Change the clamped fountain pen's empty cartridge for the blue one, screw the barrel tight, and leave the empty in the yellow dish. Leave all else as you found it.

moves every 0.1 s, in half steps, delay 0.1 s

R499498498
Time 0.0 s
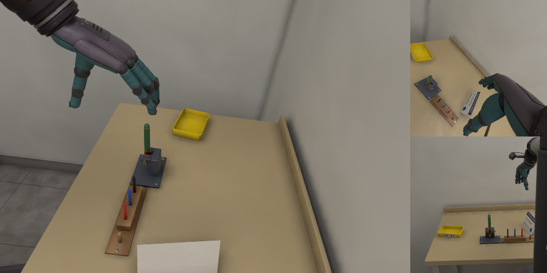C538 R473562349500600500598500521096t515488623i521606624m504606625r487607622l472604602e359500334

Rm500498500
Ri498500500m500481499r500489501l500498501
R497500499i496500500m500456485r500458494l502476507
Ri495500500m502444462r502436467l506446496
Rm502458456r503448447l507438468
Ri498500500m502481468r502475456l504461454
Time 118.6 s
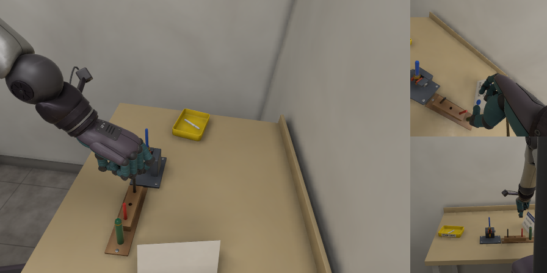C538 R475606349506600500600494495016t517524606i518566606m506543573r490540566l479539559e383493349

R489554429t501512496i502489495m500500498r500500497l500500498
R492568450t500502500i500501500m500500501r500499500l499500500
R495574469r500500501
R496572484l500500501
R496566493t500497501
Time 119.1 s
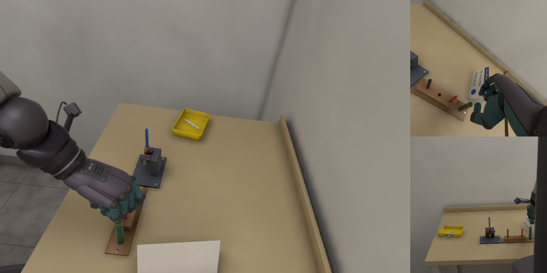C538 R474618335506600500600494495011t517528605i518566607m506543574r490540566l478539559e393495334

R496558497
R497548499
R499532498
hold
hold
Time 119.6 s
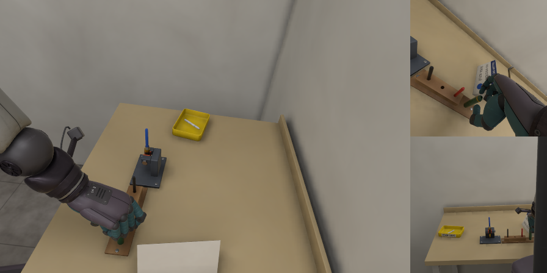C538 R473630335506600500600494495015t517525606i517568607m506543575r490541566l479539559e404501332

hold
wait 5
R500500500t500505500i500495500
hold
hold
R500500500i500495500
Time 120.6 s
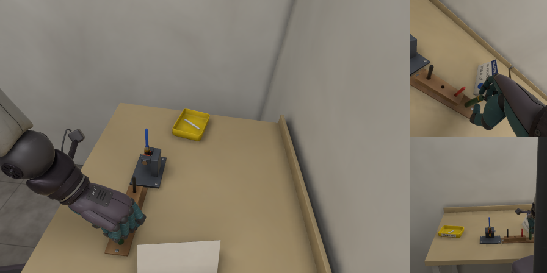C538 R474631335506600500600494495011t517528606i518565608m506543574r490541566l479539559e405502332

Rt500501500
Rt500497500i501495500
Ri501495500
Ri501495500
Ri500495500
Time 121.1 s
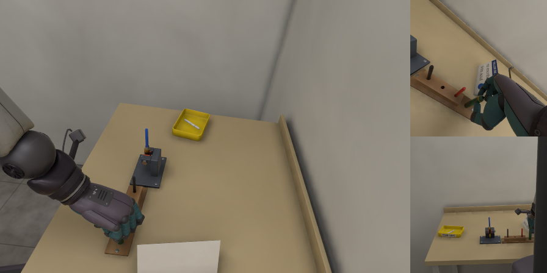C538 R474631335506600500600494495008t517528606i519559608m506543574r490541566l479539559e405502332

Ri500495500
Ri500499500
Rt500503499i500498498m500500499r500500499
Rt501506498i501497497m500500497r500500497l501500498
Rt501507498i501495497
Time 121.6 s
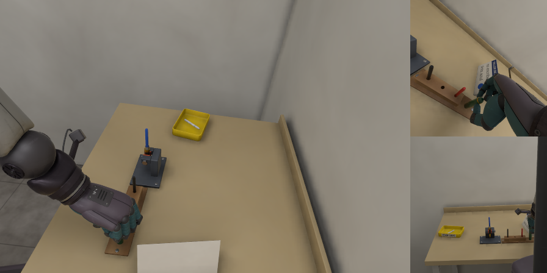C538 R474631335506600500600494495007t517527606i519555608m506543574r490541566l479539559e405502332

R497490499m500500497r500500497l501500497
R497472499i502492496m500500497r500500497l501500497
R499448498500496500500i501492496m500500497
R499428498500492500500i501492496m500500497r500500497l500500498
R499420498500482500500m500500497r500500497l500500498
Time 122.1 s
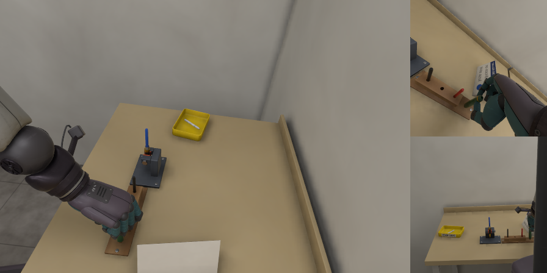C538 R474627335506600500600494495004t518531607i519556609m506543569r491540562l480539555e401500332

R498426501500474500500
R498434501500466500500t499503498m500500497r499501497l500501498
R498440501500462500500
R500440504500458500500
R501436511500454500500t499503497m500501498r500501498l500501499
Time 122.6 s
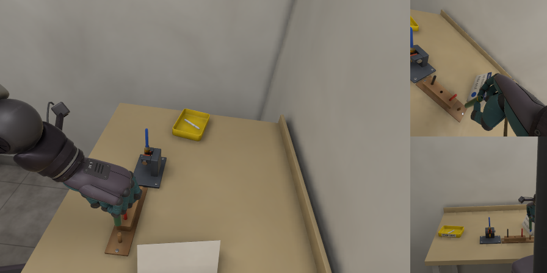C538 R474613335505600501599495514003t518532607i518556609m507543565r490541558l479540553e389495319

R501434515502450499500e463520391
R502432529502442499500e473532388
R504426550502424499500m500501499r500502499l500501499e492550382
R506428571502408499500
R508436588502396499500
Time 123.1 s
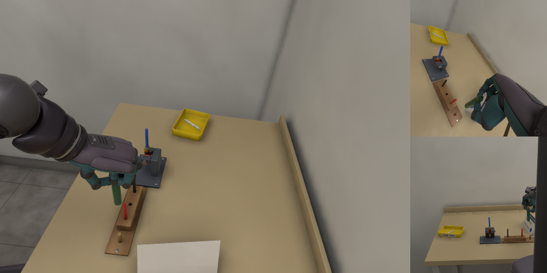C538 R474598342504600502582495556004t518532607i518557609m507545563r490543556l478541551e383502292

R508454602503390501500
R509472611503388501500
R509486615503388501500
R507494616503390501500
R505496617502394499500
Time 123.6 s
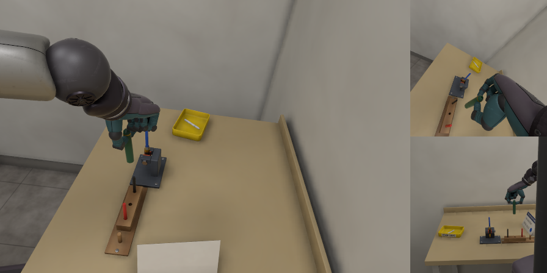C538 R476590361501600505526494597004t518532607i518557609m507545563r490543556l478542551e401519282

R505496617500400500500
R505496613500406500500
R504496606500416500500
R503502587500430500500
R500510561500450500500
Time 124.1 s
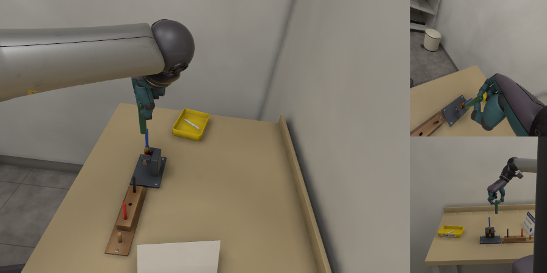C538 R478589385497600506455494589004t518532607i518557609m507545563r490543556l478542551e429536302

R500514534500468500500
hold
R497504504
hold
hold
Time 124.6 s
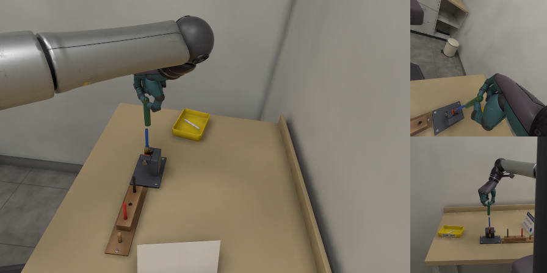C538 R479591393496600505435494576004t518532607i518557609m507545563r490543556l478542551e435541314

hold
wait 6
R499506498496498502500
R499512498494498506500
R497518499492500506500
R497522499t498502498i502491495
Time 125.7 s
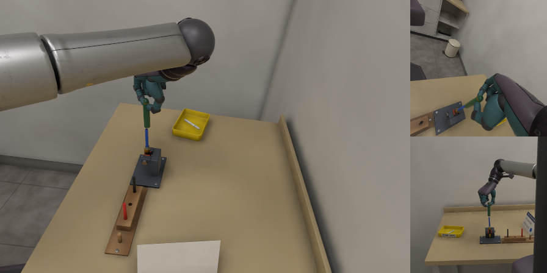C538 R479593393494600503435494576004t518532607i518557609m507545563r490543556l478542551e436542315

R496534497
R498548496
R499560498
R499562498
R499550498e510530497
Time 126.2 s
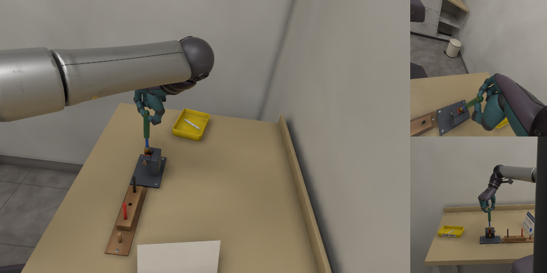C538 R479603393493600501435494576004t516531607i519556609m507545563r490543556l478542551e438546316

R499536498
R499522498
R499514498500494500500
R497508499502468499500
R496504500502436499500
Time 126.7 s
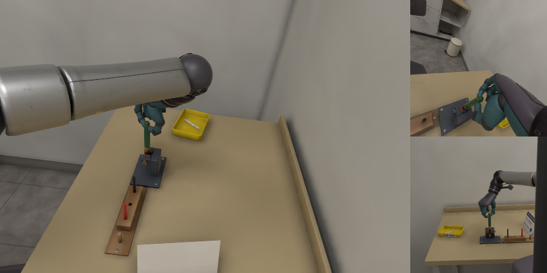C538 R479609393493600501434494575004t516531607i519556609m507545563r490543556l478542551e438549315

R494504501502412499500
R493504499504406498500
R495502498504418498500
R494500497504434498500
R495502496503446501500t500503498e499500562
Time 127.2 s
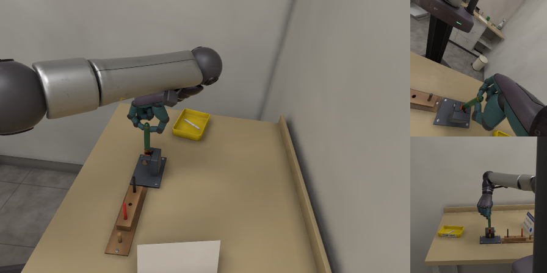C538 R478610393494600500404494527004t516531607i519556609m507545563r490543556l478542551e442554332

R495504496503452501500t500503498e489470569
R498502496503462501500e484462565
hold
hold
hold
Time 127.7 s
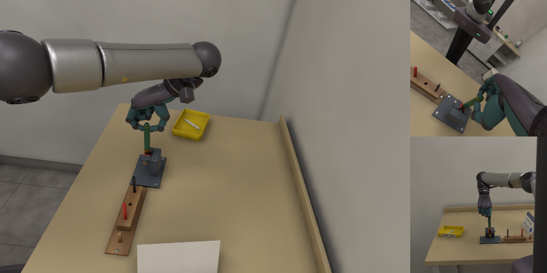C538 R478610393494600500400494499004t518532607i519557609m507545563r490543556l478542551e440550344

hold
R498502496499502498500
R498502496500512500500t498506496i502488492
R500502496500528500500t498507496i502486491
R501502497500568500500i502486491
R503502496500608500500i501487492
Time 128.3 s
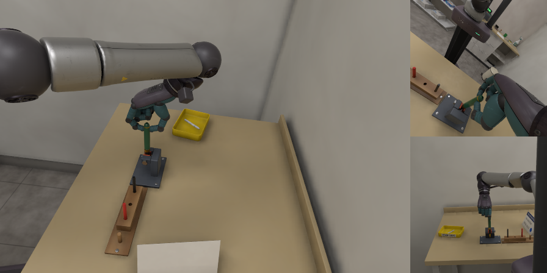C538 R478610393494600500400494504004t518532607i520557609m507545563r490543556l478542551e440549343

R504502495500638500500
R505502497500652500500
R505502497503656501500
R504500495503658501500
R503500494503658501500
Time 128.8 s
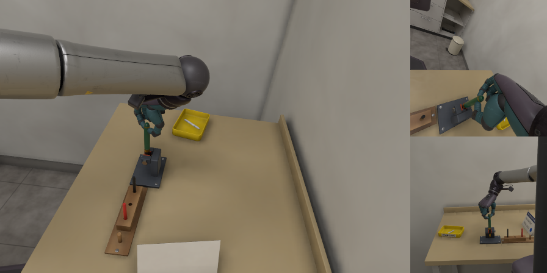C538 R479610393497600503441495580004t517532607i518557609m507545563r490543556l478542551e434536319

R501502493502656499500
R500502491502650499500
R498504492502642499500
R498502492502620499500
R499502494501592497500
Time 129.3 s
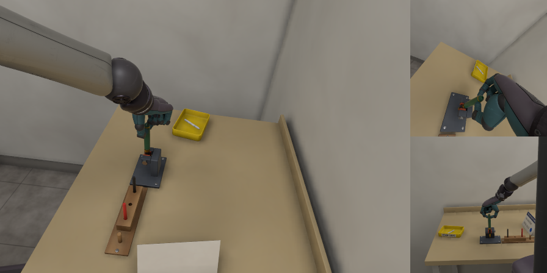C538 R480610392502600504545495589004t516532607i518557609m507545563r490543556l478542551e414511317

R499502494499570498500
R497502495499558498500
R498502496499556498500e444476620
R498504496499554498500
R498504496500554500500
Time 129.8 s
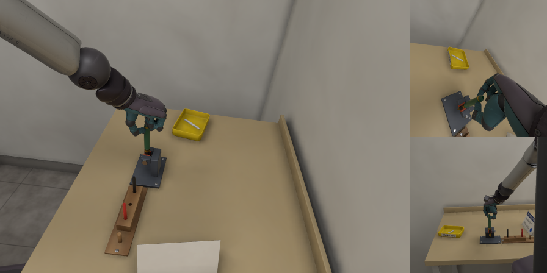C538 R480610391504600503585495552004t516532607i518557609m507545563r490543556l478542551e400499342

R498502496500554500500
R497502495498554501500
R497502495497554499500e436528631
R498502496497552499500
R497504495497564499500e437552626
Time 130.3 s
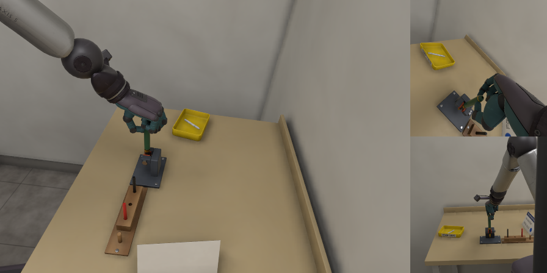C538 R479610391505600502599495516004t516532607i518557609m507545563r490543556l478542551e387500368

R497504495497584499500
R495502496497604499500
R496502497497624499500
R496502497497638499500
R495502498497648499500
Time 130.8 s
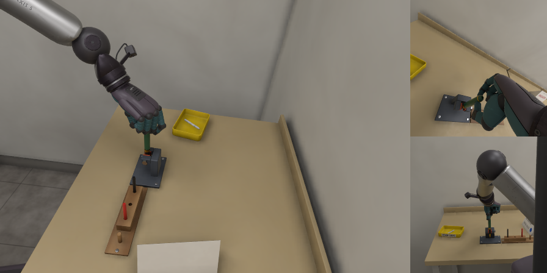C538 R479610391504600498589495455004t517532607i518557609m507545563r490543556l478542551e374516396

R496502500497652499500t501507495i503486491
R496502500496654502500
R496504500496654502500
R496504502497654504500
R496504502499648503500
